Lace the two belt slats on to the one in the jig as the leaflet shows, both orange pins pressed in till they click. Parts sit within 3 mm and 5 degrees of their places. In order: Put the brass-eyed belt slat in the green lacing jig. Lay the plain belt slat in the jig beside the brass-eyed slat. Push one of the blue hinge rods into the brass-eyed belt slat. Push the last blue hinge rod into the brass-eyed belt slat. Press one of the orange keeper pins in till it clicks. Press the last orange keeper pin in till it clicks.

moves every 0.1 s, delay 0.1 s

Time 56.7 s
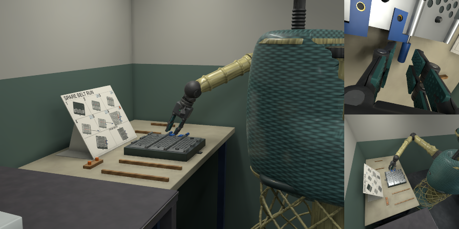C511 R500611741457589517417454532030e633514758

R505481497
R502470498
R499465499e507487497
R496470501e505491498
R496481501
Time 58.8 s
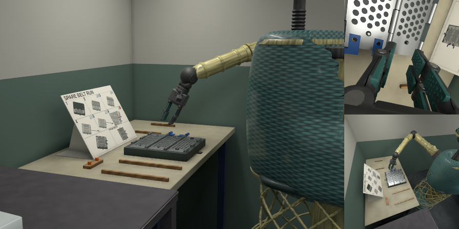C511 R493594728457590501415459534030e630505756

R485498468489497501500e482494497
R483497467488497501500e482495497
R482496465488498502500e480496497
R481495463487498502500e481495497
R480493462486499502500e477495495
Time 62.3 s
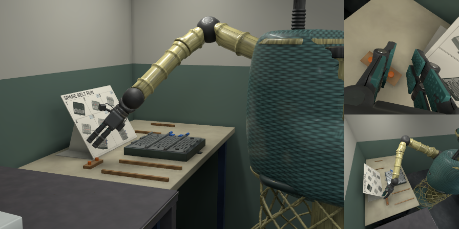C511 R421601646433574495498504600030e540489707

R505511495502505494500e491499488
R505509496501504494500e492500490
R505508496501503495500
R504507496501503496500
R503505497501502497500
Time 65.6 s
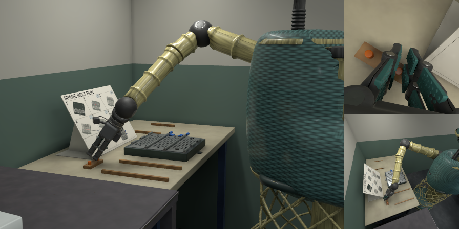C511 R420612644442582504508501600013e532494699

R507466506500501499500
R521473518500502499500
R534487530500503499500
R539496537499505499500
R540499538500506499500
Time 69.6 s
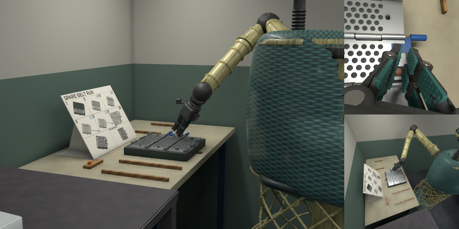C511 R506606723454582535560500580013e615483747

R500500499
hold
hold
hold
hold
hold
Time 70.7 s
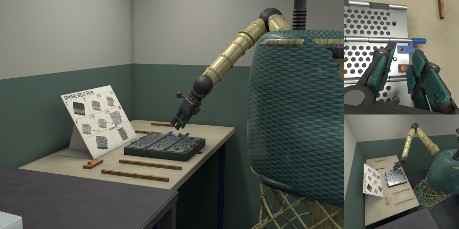C511 R505596717453582534559500580030e617477744

R465496460499496499500
R465501459499495500500
R465500459500494500500
R464500459500493500500
R463499458499492501500
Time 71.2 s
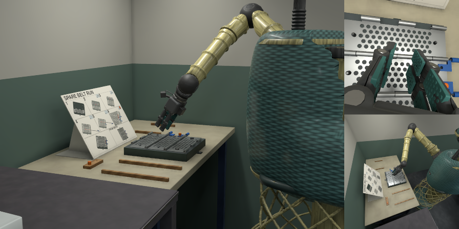C511 R484594693451582529551500586030e587472733

R465500458499490501500e462500480
R465500460500489501500
R464499459500488501500
R464500459499488501500
R464500459500488501500
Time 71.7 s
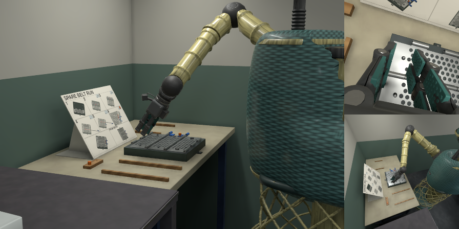C511 R466594672446582520535501594030e570473724

R465499459500487501500
R464499459500488502500
R464499459500490502500
R464500459500491502500
R464500460500492502500
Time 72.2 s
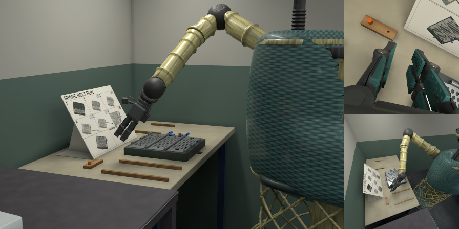C511 R446594649442581508515501599030e552475711

R464502461500493501500e470507470
R464505464500494501500e471510470
R464518475500495501500e472522478
R466530489500496501500e475530486
R473529498
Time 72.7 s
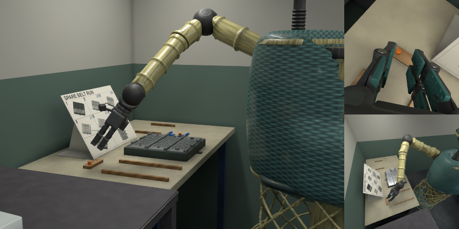C511 R426600631441581502503500600030e535482695

R483521501500499502500
R493510501
hold
hold
R500500501
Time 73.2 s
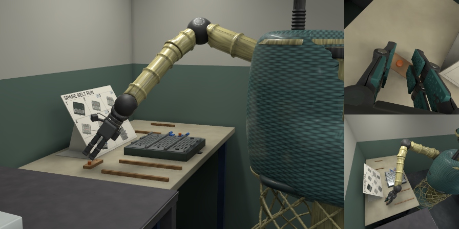C511 R420608630440580501502500600030e529491693

hold
hold
R496506500
R491511501500499500500
R490513500
R491511500
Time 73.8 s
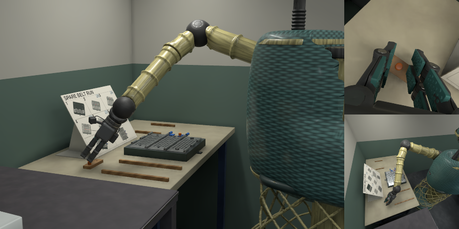C511 R417611631440580500501500600030e528494692

R496506500
R499501500
hold
hold
R500500500500500500470
hold
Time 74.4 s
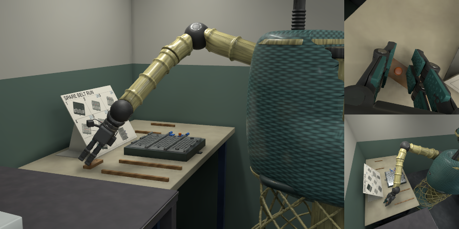C511 R415613631440580500501500600030e526497692

hold
hold
hold
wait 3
R500494500
R500486500
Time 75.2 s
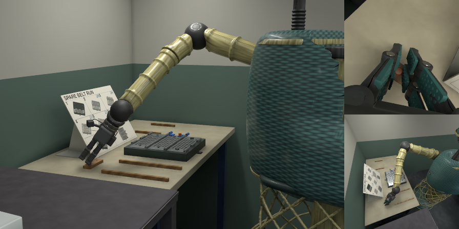C511 R415613631440580500501500600013e526497692

R501474501
R504465504500501500500
R515468518500502499500
R527477532500503499500
R533486540499504499500e531479529
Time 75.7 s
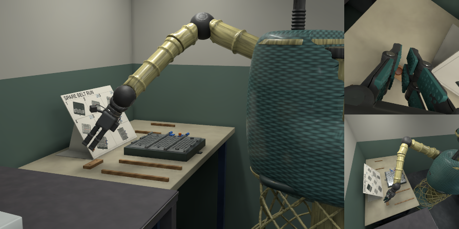C511 R420598636440580502503500600013e532486694

R535493542499505499500
R535498542500506498500
R535501542500508498500
R535501543500509498500
R536501543500510498500
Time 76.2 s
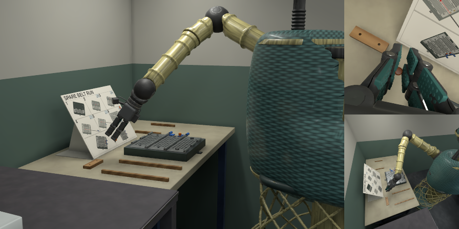C511 R439595659442581508515501599013e550478710

R536501543500511499500
R536501543501512499500
R536501543501513499500
R535500542501513500500
R535501542501512500500e532496518
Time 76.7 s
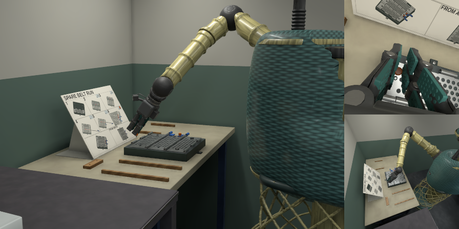C511 R459596683445581520536501593013e568476724

R536501543500511500500e534496518
R536500543500510500500e538498520
R535500543501508500500
R535502542501507500500
R535502542501506501500
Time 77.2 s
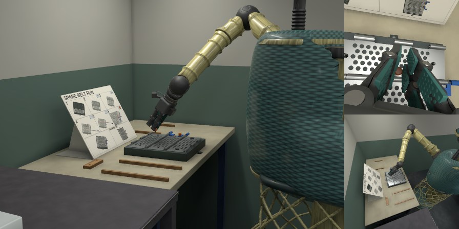C511 R479596706449581530552500585013e588475735

R535505541501505500500
R532509538500504500500
R523513527500503500500
R513514516
R505509507501501500500
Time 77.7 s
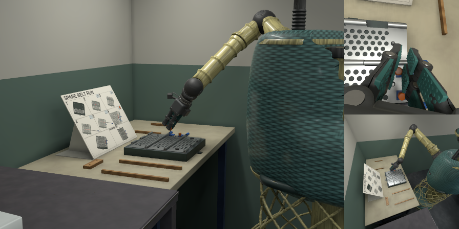C511 R495600725451580534558501581013e609479744

hold
hold
hold
R500503500
R500506500
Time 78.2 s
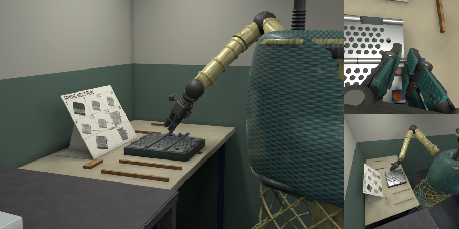C511 R496602727451580535559500581013e610481745

R500507500
R500507500
R500508500
R500510500
R500510500
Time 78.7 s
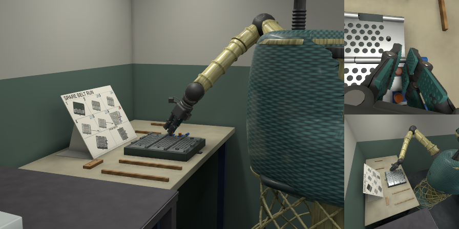C511 R496605727451580535559500581013e609484746

R500507500
R500501500
R500497500
hold
hold
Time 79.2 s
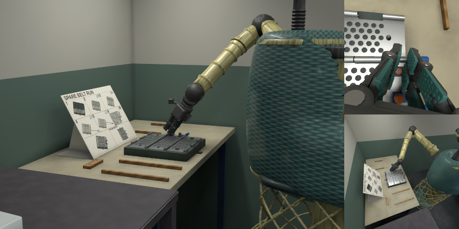C511 R496606727451580535559500581013e609484746

hold
hold
R500499499500500500517
R500500500
hold
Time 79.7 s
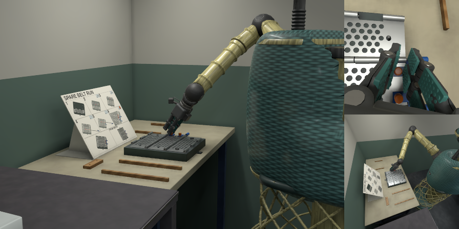C511 R496605727451580535559501581025e609484746

hold
R500500499
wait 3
R502491499
R504480497
R508468494
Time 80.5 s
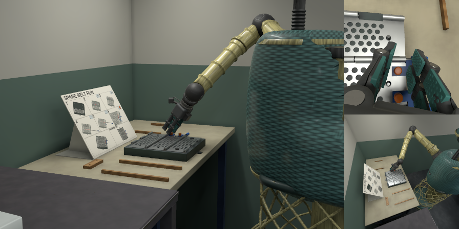C511 R496604727451580535559500581030e610483746

R511461492
R514460490
R514462490
R511471492
R507481494
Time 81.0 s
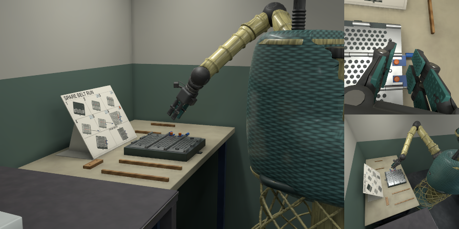C511 R503584722451580535559501581030e622470741

R503490497
hold
hold
hold
hold
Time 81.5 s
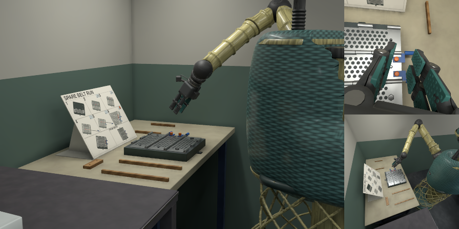C511 R505579721451580535559500581030e625466739

hold
hold
hold
hold
hold
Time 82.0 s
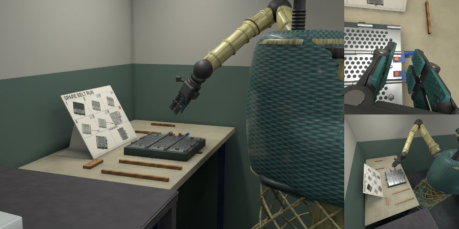C511 R505579721451580535559500581030e625466739

done
